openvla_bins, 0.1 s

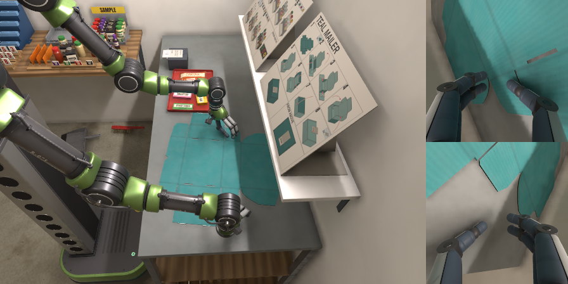R 101 280 1013, 42 11 90, 51 -85 -13, 33, tips 0 -26 146, 12 25 146, -12 25 146. L 79 -34 1272, 48 83 30, -57 3 82, 33, tips 0 25 145, 12 -25 147, -12 -25 147. Base. Camera 1806, 2 -64 -77

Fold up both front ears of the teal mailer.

128 127 126 128 128 128 69 128 128 128 128 128 128 128 128 128 128 129 127 128 128 128 69 128 129 129 128 128 128 128 128 128 128 128 128
